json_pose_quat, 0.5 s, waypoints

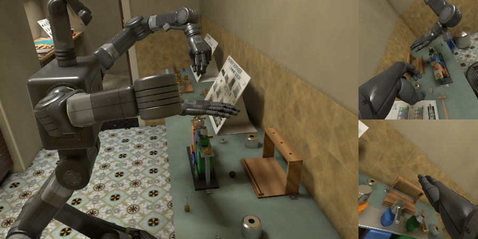R 469 -107 1018, 46 -7 -88, 87 -16 47, 30, tips 56 104 74, 26 143 97, 4 153 102, -18 144 98, -40 123 85. L 461 150 1143, 0 0 -100, -29 96 0, 36, tips 15 -21 124, 24 -72 126, 7 -73 125, -10 -40 66, -22 -39 59. Base. Camera 315 -964 1470, 5 90 -43, 99 -8 -7
{"right": {"position": [0.469, -0.107, 1.018], "rotation": [0.180, 0.746, 0.621, 0.160], "gripper": 0.030, "thumb": [0.056, 0.104, 0.074], "index": [0.026, 0.143, 0.097], "middle": [0.004, 0.153, 0.102], "ring": [-0.018, 0.144, 0.098], "little": [-0.040, 0.123, 0.085]}, "left": {"position": [0.461, 0.150, 1.143], "rotation": [0.001, -0.148, 0.989, -0.001], "gripper": 0.036, "thumb": [0.015, -0.021, 0.124], "index": [0.024, -0.072, 0.126], "middle": [0.007, -0.073, 0.125], "ring": [-0.010, -0.040, 0.066], "little": [-0.022, -0.039, 0.059]}, "base": [0.000, 0.000, 0.000]}

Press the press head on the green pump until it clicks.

{"right": {"position": [0.469, -0.107, 0.969], "rotation": [0.180, 0.745, 0.622, 0.160]}, "left": {"index": [0.024, -0.072, 0.125], "little": [-0.021, -0.039, 0.059]}}
